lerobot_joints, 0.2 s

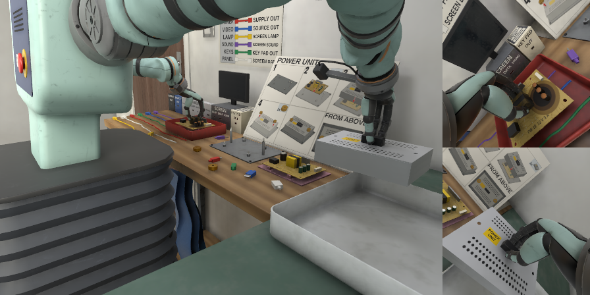R joints 7 101 -13 118 85 -47 47, 438 -410 965, 0 0 -100, 100 10 0, 9, tips 12 28 104, 20 50 105, 5 50 105. L joints 37 70 -46 121 58 -78 83, 467 274 873, 0 3 -100, -100 2 0, 23, tips 13 -22 104, 20 -57 105, 5 -57 106. Torso joints 255. Base. Camera -141 -713 1144, 56 76 -32, 80 -60 -1
{"right_j1.pos": 7.1, "right_j2.pos": 101.1, "right_j3.pos": -13.2, "right_j4.pos": 118.0, "right_j5.pos": 85.2, "right_j6.pos": -47.2, "right_j7.pos": 47.0, "right_grip.pos": 11, "right_thumb_x.pos": 12.4, "right_thumb_y.pos": 28.3, "right_thumb_z.pos": 104.0, "right_index_x.pos": 20.2, "right_index_y.pos": 49.5, "right_index_z.pos": 105.1, "right_middle_x.pos": 5.4, "right_middle_y.pos": 49.9, "right_middle_z.pos": 105.2, "left_j1.pos": 36.9, "left_j2.pos": 70.3, "left_j3.pos": -45.6, "left_j4.pos": 121.3, "left_j5.pos": 57.8, "left_j6.pos": -77.5, "left_j7.pos": 83.5, "left_grip.pos": 28, "left_thumb_x.pos": 12.9, "left_thumb_y.pos": -21.6, "left_thumb_z.pos": 104.3, "left_index_x.pos": 19.8, "left_index_y.pos": -57.1, "left_index_z.pos": 105.3, "left_middle_x.pos": 4.8, "left_middle_y.pos": -57.1, "left_middle_z.pos": 105.7, "t1.pos": 255.0, "forward.pos": 0.0, "left.pos": 0.0, "turn_left.pos": 0.0}

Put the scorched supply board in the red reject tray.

{"right_j1.pos": 6.9, "right_j2.pos": 101.3, "right_j3.pos": -13.1, "right_j4.pos": 118.1, "right_j5.pos": 85.2, "right_j6.pos": -47.1, "right_j7.pos": 47.0, "right_grip.pos": 0, "right_thumb_x.pos": 14.8, "right_thumb_y.pos": 45.4, "right_thumb_z.pos": 97.9, "right_index_x.pos": 18.1, "right_index_y.pos": 40.5, "right_index_z.pos": 102.6, "right_middle_x.pos": 4.8, "right_middle_y.pos": 41.3, "right_middle_z.pos": 101.3, "left_j1.pos": 35.4, "left_j2.pos": 68.4, "left_j3.pos": -46.7, "left_j4.pos": 119.8, "left_j5.pos": 54.3, "left_j6.pos": -76.7, "left_j7.pos": 83.3, "left_grip.pos": 10, "left_thumb_x.pos": 14.3, "left_thumb_y.pos": -38.1, "left_thumb_z.pos": 99.7, "left_index_x.pos": 18.8, "left_index_y.pos": -48.7, "left_index_z.pos": 103.2, "left_middle_x.pos": 4.5, "left_middle_y.pos": -49.2, "left_middle_z.pos": 103.1, "t1.pos": 255.1, "forward.pos": 0.1, "left.pos": 0.0, "turn_left.pos": 0.0}
